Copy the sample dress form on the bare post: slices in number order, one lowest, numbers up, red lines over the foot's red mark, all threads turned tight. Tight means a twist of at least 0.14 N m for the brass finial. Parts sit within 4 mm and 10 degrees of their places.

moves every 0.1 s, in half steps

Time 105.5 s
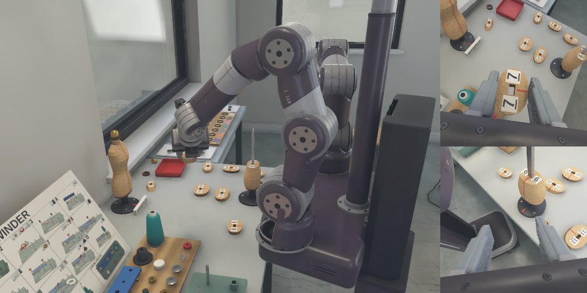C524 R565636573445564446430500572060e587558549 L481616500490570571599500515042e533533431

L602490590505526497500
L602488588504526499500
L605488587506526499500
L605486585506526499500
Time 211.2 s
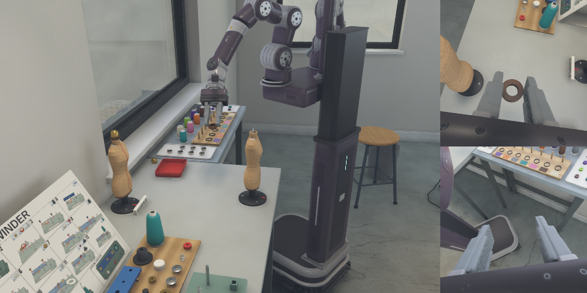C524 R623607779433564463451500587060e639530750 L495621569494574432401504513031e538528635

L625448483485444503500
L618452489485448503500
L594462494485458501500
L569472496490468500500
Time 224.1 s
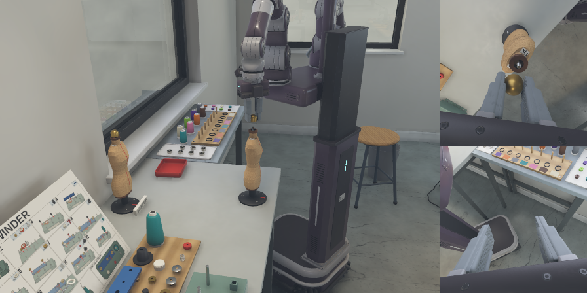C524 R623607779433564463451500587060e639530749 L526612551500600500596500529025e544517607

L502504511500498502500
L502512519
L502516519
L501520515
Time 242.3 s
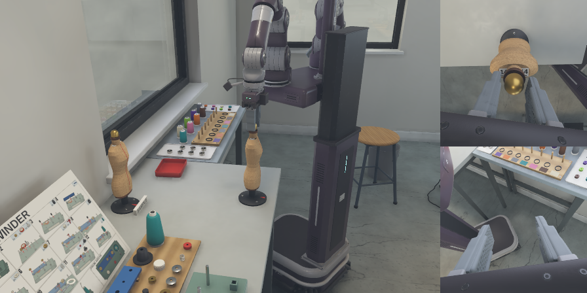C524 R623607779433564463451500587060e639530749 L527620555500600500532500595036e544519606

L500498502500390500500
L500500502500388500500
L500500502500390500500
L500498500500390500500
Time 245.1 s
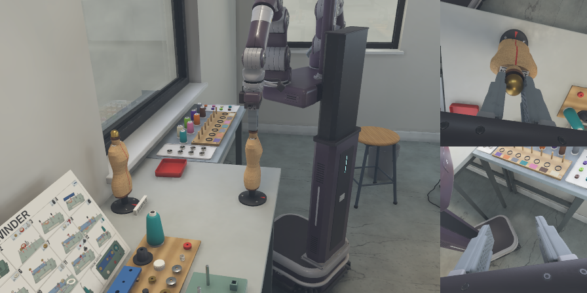C524 R623607779433564463451500587060e639530749 L527620555500600501470501405025e544519606

L500498500498610500500
L500498500498610500500
L500498500498610500500
L500498500498610500500
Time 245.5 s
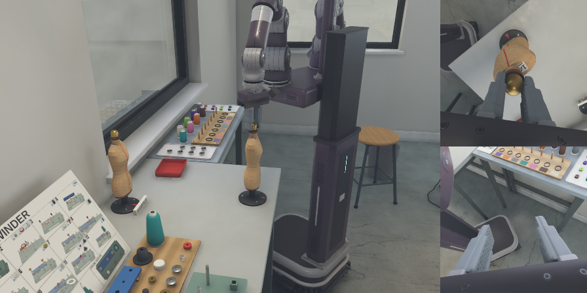C524 R623607779433564463451500587060e639530749 L527620555500600500410501457025e544519606

L500498500500602500500
L500498500500564500500
L500498500500524500500
hold
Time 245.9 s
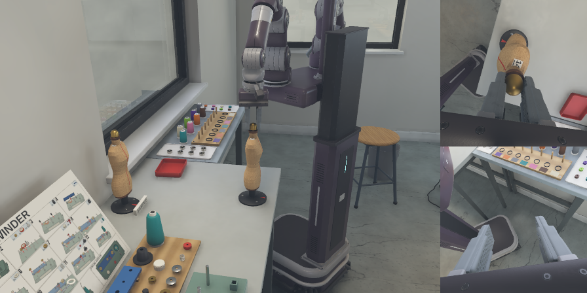C524 R623607779433564463451500587060e639530749 L527620555500600500400500505025e544519606

hold
L500496500500454500511
L500496500500408500500
L500498502500390500500
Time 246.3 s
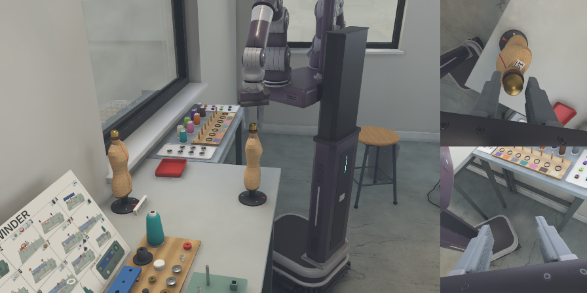C524 R623606779433564463451500587060e639530749 L527620555500600500404500473036e544519606

L500500502500390500500
L500500502500390500500
L500500502500390500500
L500500502500390500500
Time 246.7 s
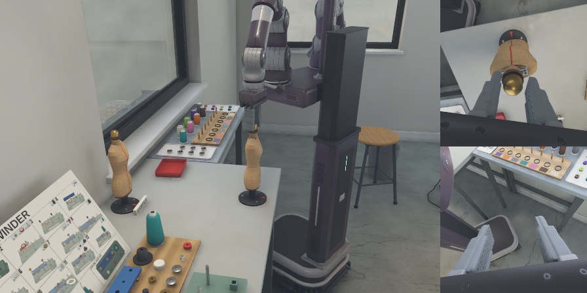C524 R623607779433564463451500587060e639530749 L527620555500600500455500411036e544519606

L500498502500390500500
L500498502500390500500
L500498502500390500500
L500500502500390500500
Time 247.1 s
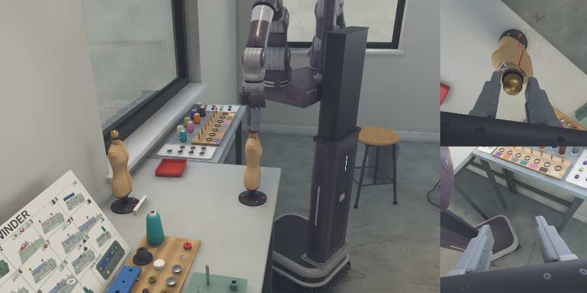C524 R623607779433564463451500587060e639530749 L527620555500600500534500406036e544519606

L500500502500390502500
Re500498500 L500498502500390502500e503506505
L498498501500390500500
L498498501500390500500
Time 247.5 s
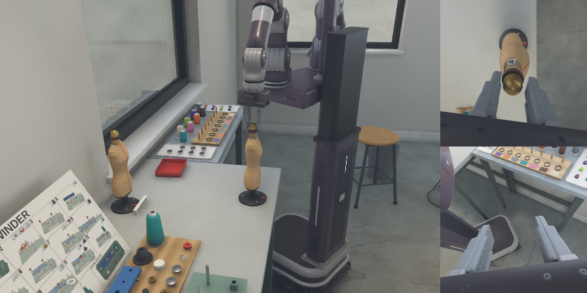C524 R623607779433564463451500587060e639530749 L527620555500600500592500462036e544520607

L500498500500390500500
L500500500500390502500
L500498500500390502500
L500498502500390500500
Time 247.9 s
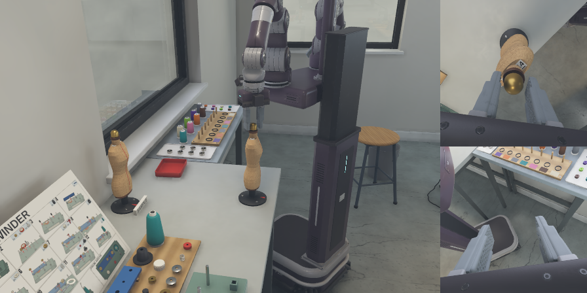C524 R623606779433564463451500587060e639530749 L527620555500600500591500542036e544520606

L500498502500392500500
L498500501500392502500
L498498501500390502500
L500498502500390500500
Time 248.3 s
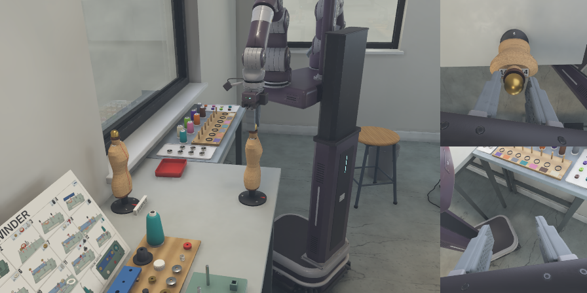C524 R623607779433564463451500587060e639530749 L527620555500600500532500595036e544520606

L500498500500390500500
L500500500500390500500
L500500502500390500500
L500498502500390500500
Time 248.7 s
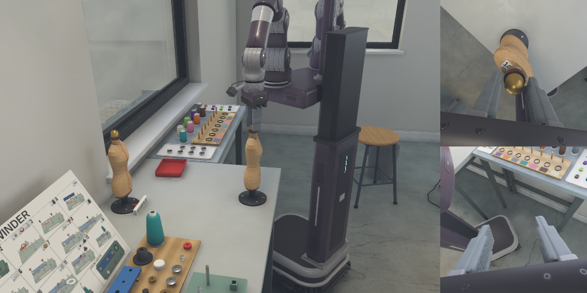C524 R623607779433564463451500587060e639530749 L527620555500600500452500588036e544520606

L500498502498404500464
L500498500498480500500
L500500500498564500500
L500500500500604500500
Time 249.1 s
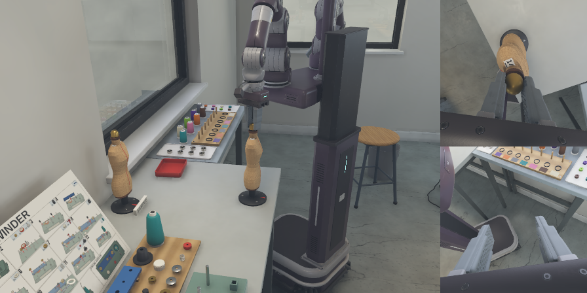C524 R623607779433564463451500587060e639530749 L527620555500600500438500578025e544520607

L500498500500612500500
L500498500500612500500
L500498500500610500500
L500498500498610500500
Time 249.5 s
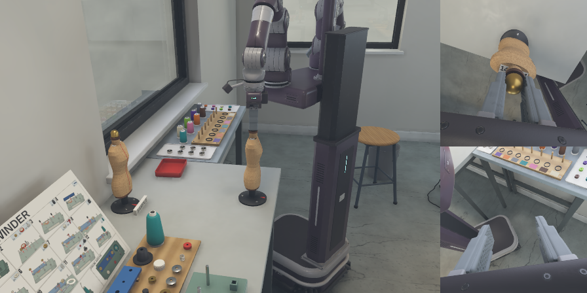C524 R623607779433564463451500587060e639530749 L527620555500600500516500599025e544520606

L500498500499610498500
L500498500499610498500
L500498500500610500500
L500498500500610500500
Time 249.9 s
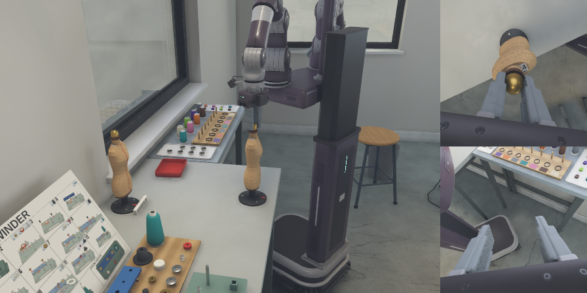C524 R623607779433564463451500587060e639530749 L527620555500600500583500555025e544520606

L500498502500610500500
L500498502500610498500
L500498502499610498500
L500498502498610500500
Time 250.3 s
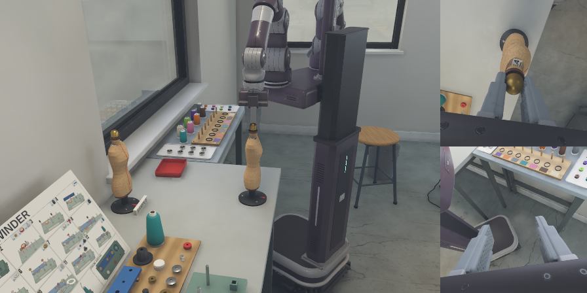C524 R623606779433564463451500587060e639530749 L527620555499600500597501477025e544520606

L500498500500610498500
L502498500500610498500
L502498500498610500500
L502498500498610500500
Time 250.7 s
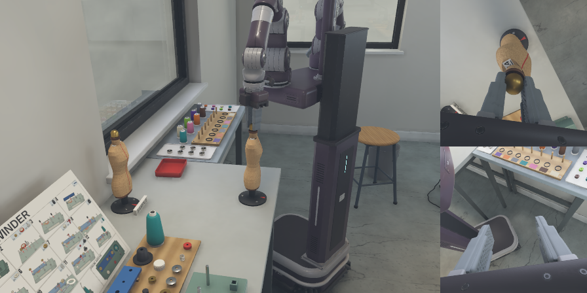C524 R623606779433564463451500587060e639530749 L527620555499600501549501413025e544520606

L502498500499610498500
L502498500499610498500
L502498500498610500500
L502498500498610500500
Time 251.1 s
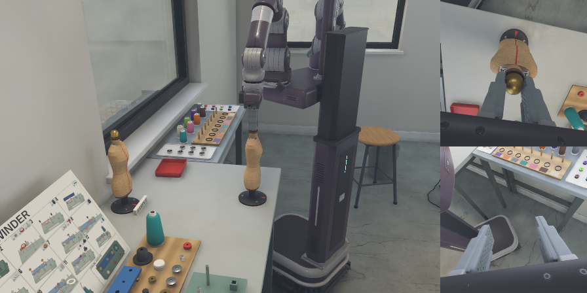C524 R623607779433564463451500587060e639530749 L527620555500600501469501405025e544520606

L502498500498610500500
L502498500498610500500
L502498500498610500500
L500498500498612500500
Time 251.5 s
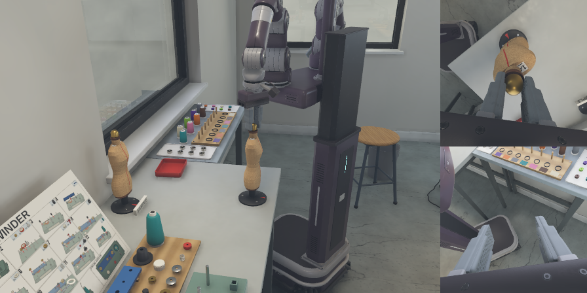C524 R623606779433564463451500587060e639530749 L527620555500600500410500457026e544520606

L500498502500604500500
L500498502500566500500
L501498502500526500500
hold
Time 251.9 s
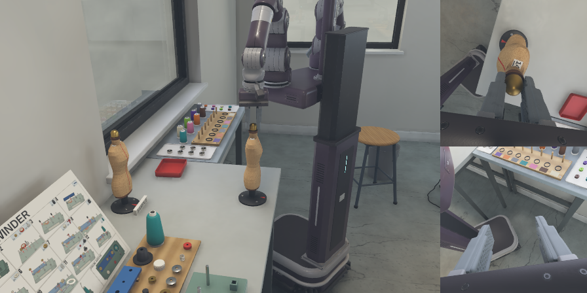C524 R623606779433564463451500587060e639530749 L527620555500600500400500505025e544520606

hold
L501498502500502500521
hold
hold
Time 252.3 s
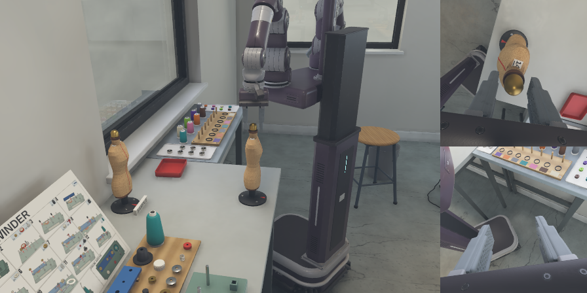C524 R623606779433564463451500587060e639530749 L527620555500600500400500505046e544520606

hold
L498494501
L498472501
L495448505
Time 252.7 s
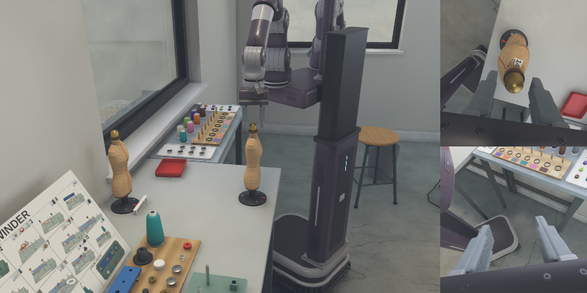C524 R623606779433564463451500587060e639530749 L527618555500600500400500506046e544519607

L478438523
L457438543500500500525
L441448556
L437458557
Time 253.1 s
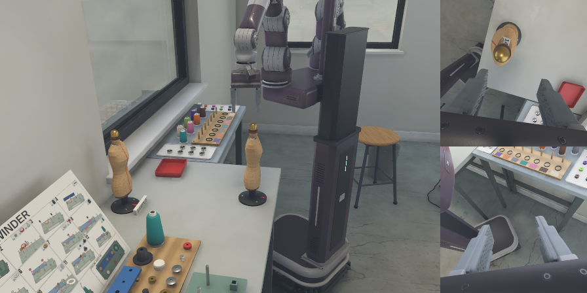C524 R624607779433564463451500587060e639530749 L519605562500600499400500506071e544513617

L447468551
L460476540
L478488522
L492496506
